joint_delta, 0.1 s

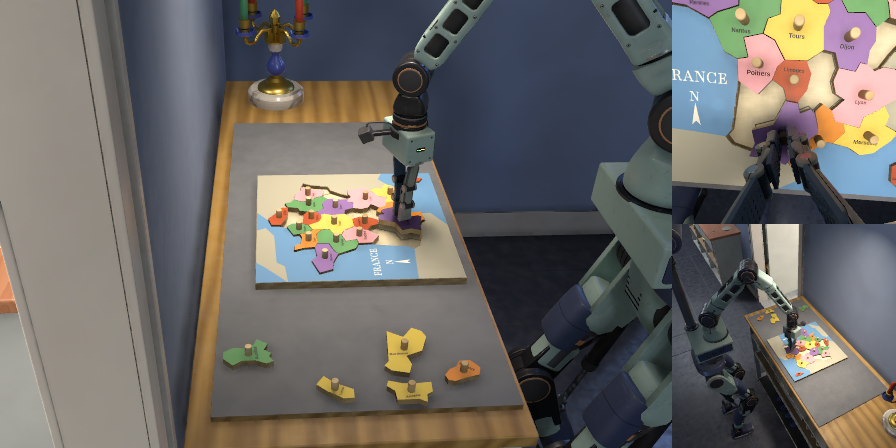R joints 30 36 6 113 -6 31 -40, 434 -193 867, 0 1 -100, 34 -94 -1, 10. Torso joints 385. Base. Camera 681 1034 1650, -8 -83 -55, -100 8 3

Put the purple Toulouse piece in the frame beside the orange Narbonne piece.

R489509491502493486510490
